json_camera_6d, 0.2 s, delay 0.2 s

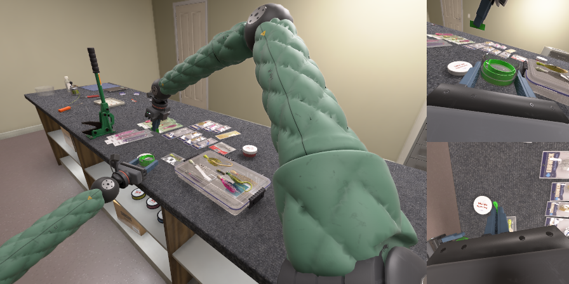R -278 -66 986, -31 75 59, 53 -38 76, 2. L -274 80 864, 44 -40 80, 90 20 -39, 68. Camera 1431, 0 -89 -45
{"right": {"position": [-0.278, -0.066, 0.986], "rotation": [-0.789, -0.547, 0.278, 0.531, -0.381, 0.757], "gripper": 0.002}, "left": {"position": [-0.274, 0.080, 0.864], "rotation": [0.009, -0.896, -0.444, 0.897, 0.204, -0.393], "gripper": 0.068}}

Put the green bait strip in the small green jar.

{"right": {"position": [-0.275, -0.021, 0.901], "rotation": [-0.790, -0.544, 0.282, 0.530, -0.377, 0.759], "gripper": 0.000}, "left": {"position": [-0.274, 0.080, 0.864], "rotation": [0.008, -0.896, -0.444, 0.897, 0.203, -0.393], "gripper": 0.058}}
